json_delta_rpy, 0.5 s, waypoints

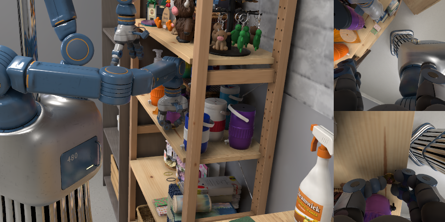R 350 313 24, 2 6 -100, -75 -66 -6, 9, tips 0 -16 107, 16 17 109, -15 13 109. L 188 246 261, 0 0 -100, 0 -100 0, 115, tips 0 72 116, 15 -71 117, -15 -71 117. Camera 971 -941 590, -43 83 -35, 88 47 5

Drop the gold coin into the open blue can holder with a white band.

{"right": {"position": {"x": 35.4, "y": -39.2, "z": 62.7}, "rotation": {"roll": 22.7, "pitch": -15.7, "yaw": -19.0}, "grip": 0.06, "thumb": {"thumb_x": 0.0, "thumb_y": 0.5, "thumb_z": -0.6}, "index": {"index_x": -1.3, "index_y": -1.6, "index_z": -0.8}, "middle": {"middle_x": 1.2, "middle_y": -0.1, "middle_z": -0.2}}, "left": {"position": {"x": 0.1, "y": -0.1, "z": -0.1}}}
